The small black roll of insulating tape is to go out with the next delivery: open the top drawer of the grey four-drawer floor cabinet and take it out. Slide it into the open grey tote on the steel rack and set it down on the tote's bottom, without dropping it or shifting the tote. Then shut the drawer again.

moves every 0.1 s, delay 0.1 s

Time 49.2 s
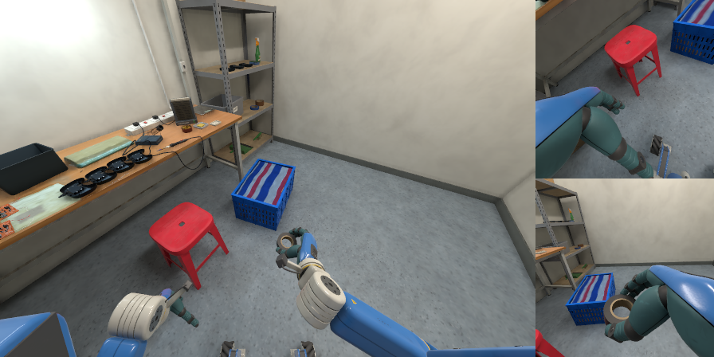C540 R513623329448567552566494575054t515512625i521581625m504582624e595620254 L436658292541591493574463443096t515512623i521394624m504394625e427620202 E500540

B563461498
B562462499
B563462499
B561463498
B560463498
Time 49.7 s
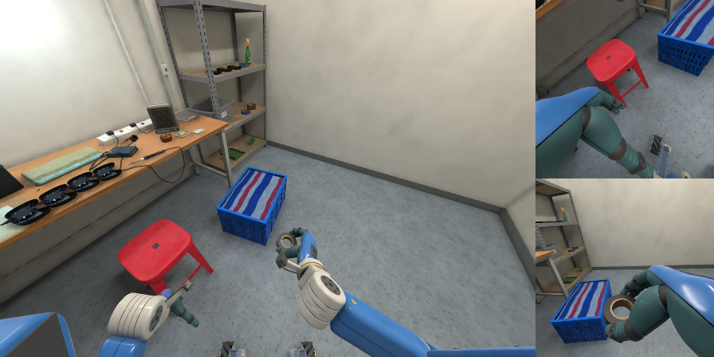C540 R513623329448567552566493575054t515512625i521581625m504582624e595620254 L436658293541591493574463443096t515512623i521394624m504394625e427620203 E500540

B558464499
B556466499
B554467499
B552468499
B552468499
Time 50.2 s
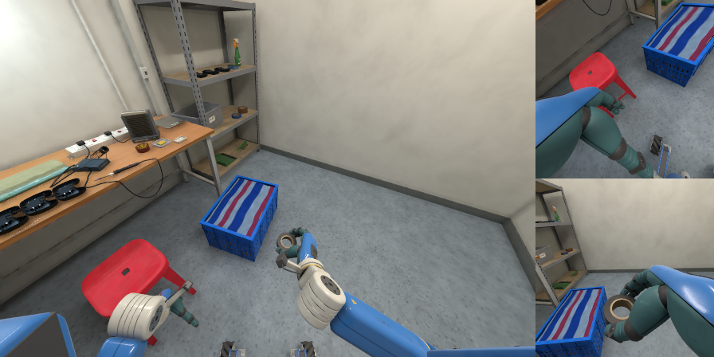C540 R513623329448567552566493575054t515512625i521581625m504582624e593620251 L436658293541591493574463443096t515512623i521394624m504394625e425620200 E500540

B549470498
B547472498
B544474499
B542474499
B539475499
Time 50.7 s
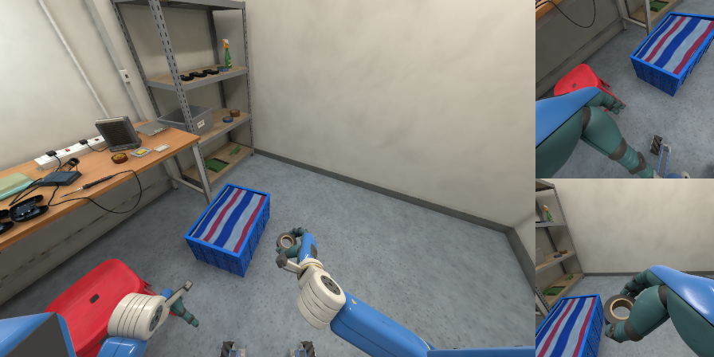C540 R513623329447567552566494575054t515512625i521581625m504582624e594620253 L436658293541591493574463443096t515512623i521394624m504394625e426620202 E500540

B536478499
B533480500
B530481500
B528483499
B525485499
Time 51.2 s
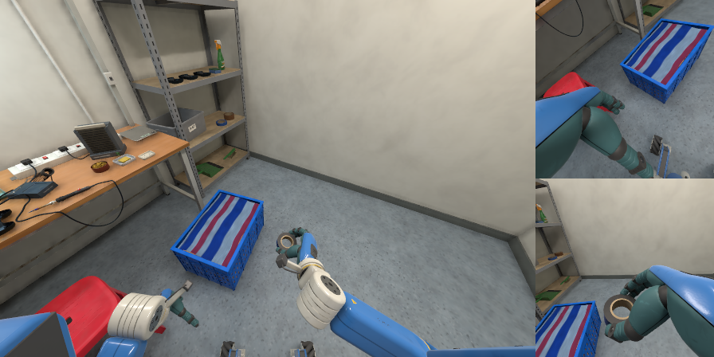C540 R513623329447567552566494575054t515512625i521581625m504582624e592620251 L436658293541591493574463443096t515512623i521394624m504394625e425620199 E500540

B521487500
B517489500
B515491499
B512493499
B508495500
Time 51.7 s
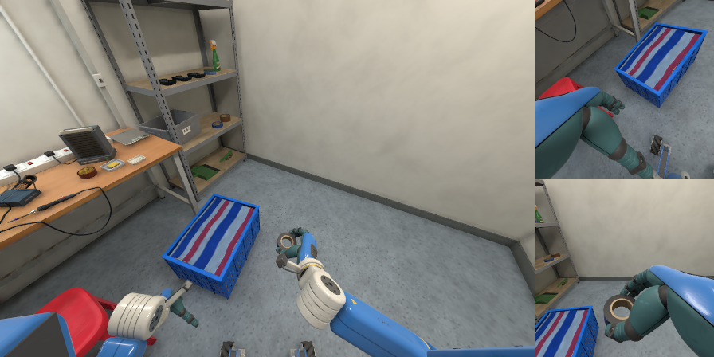C540 R513623329447567552566494575054t515512625i521581625m504582624e593620251 L436658293541591493574463443096t515512623i521394624m504394625e425620200 E500540

B505497500
hold
B502498502
B504495504
B507491506
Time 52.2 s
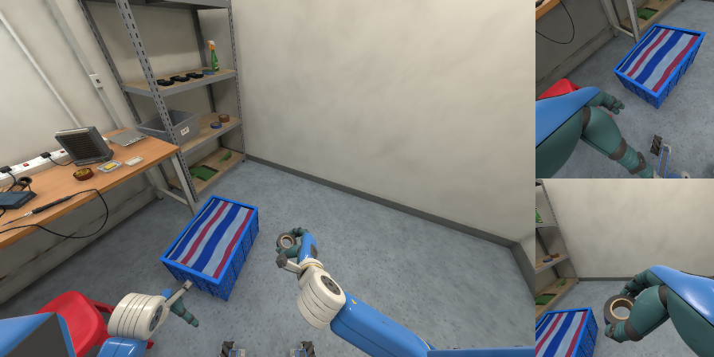C540 R513623329448567552566493575054t515512625i521581625m504582624e593620252 L437658293541591493574463443096t515512623i521394624m504394625e426620200 E500540

B509487507
Rt500525495 B512483510
B515480512
B518477514
B520474516
